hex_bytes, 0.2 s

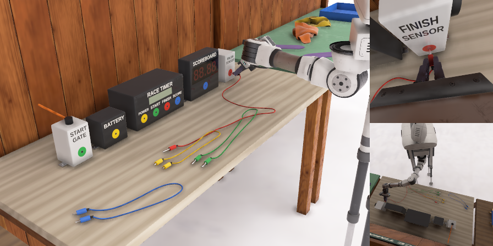R 229 730 1997, -53 73 43, 63 -1 78, 13. Base. Camera 781, -2 45 89, 100 4 0

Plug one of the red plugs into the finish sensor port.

85F80185A800800800FFF800800800
